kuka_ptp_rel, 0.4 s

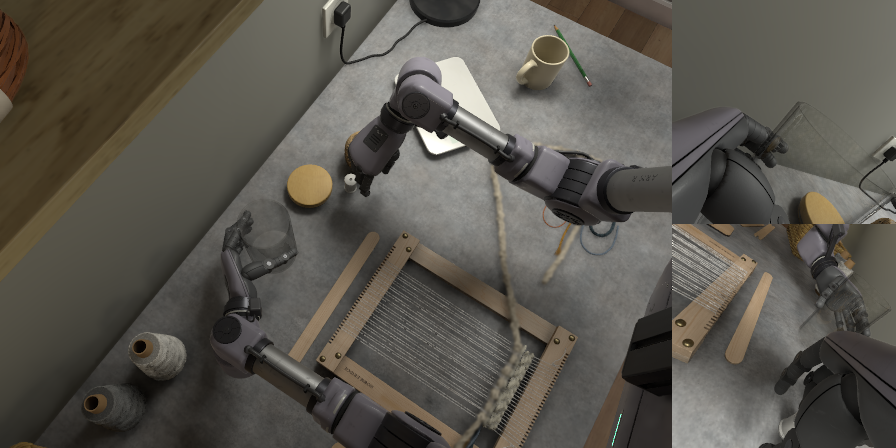R joints 12 17 97 52 -93 -61, 474 -269 64, 0 0 -100, 33 94 0, 30, tips 15 16 124, 23 77 126, 5 44 74, -11 40 66, -27 38 59. L joints 31 -9 50 73 -55 -12, 600 -64 84, -17 -95 -26, -98 17 -1, 94, tips 15 11 123, 25 -101 126, 5 -94 126, -15 -94 122, -38 -94 107. Torso joints 540. Base. Camera 328 185 1009, 17 -33 -93, -89 -45 0

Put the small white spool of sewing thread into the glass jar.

R: PTP_REL {A1 -0.15, A2 -0.97, A3 0.15, A4 -2.90, A5 3.17, A6 4.95}
R: GRIP(16.1)
R: SET_thumb({thumb_x 1.3, thumb_y 7.0, thumb_z -1.0})
R: SET_index({index_x -0.5, index_y -6.6, index_z -0.2})
R: SET_middle({middle_x 0.0, middle_y 0.0, middle_z -1.0})
R: SET_ring({ring_x 0.0, ring_y -0.1, ring_z -1.0})
L: GRIP(78.7)
